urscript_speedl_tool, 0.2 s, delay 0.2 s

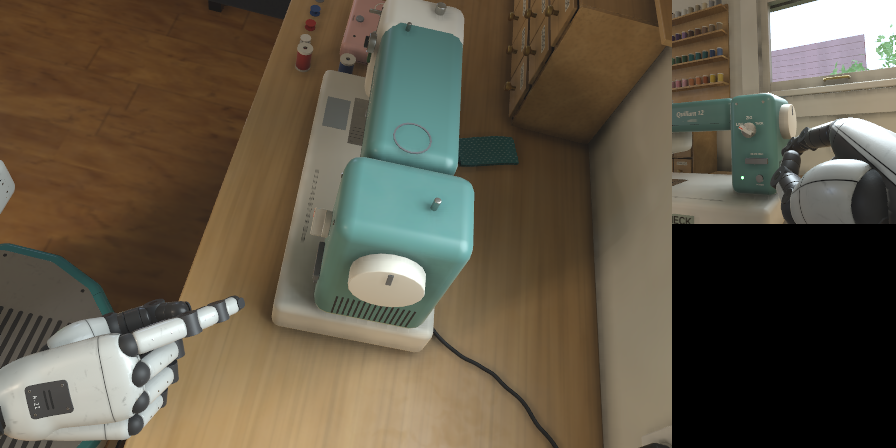R -91 680 271, 53 56 64, 81 -55 -19, 0, tips 46 111 134, 40 157 172, 8 57 91, -14 53 84, -31 53 77. Camera 797, 13 84 52, 99 -15 0

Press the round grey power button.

speedl(in_tool([0.000, 0.000, 0.000, 0.00, 0.00, 0.00]), a=5)
rq_move(255)
set_thumb([0.000, 0.000, 0.000])
set_index([0.000, -0.006, 0.004])
set_middle([0.000, 0.000, 0.000])
set_ring([0.000, 0.000, 0.000])
set_little([0.000, 0.000, 0.000])
